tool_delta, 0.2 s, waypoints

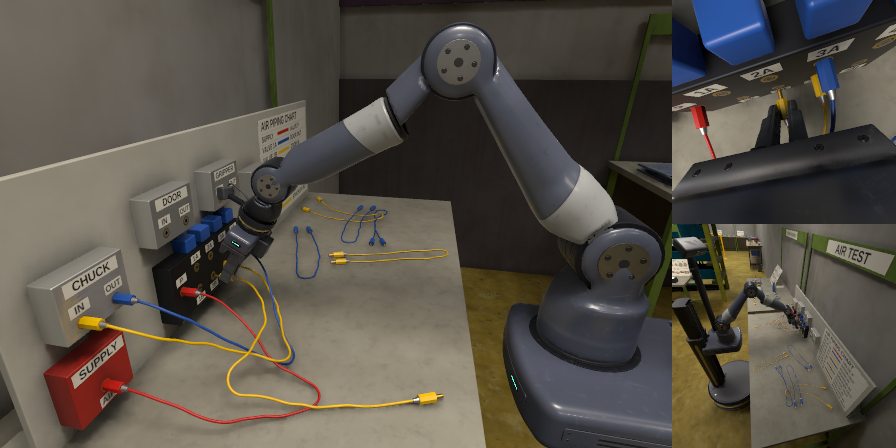R -211 375 693, -48 87 11, 22 0 97, 13. Base. Camera 458, 0 37 93, 100 0 0

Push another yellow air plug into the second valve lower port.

R506500504500500500488 B500500500
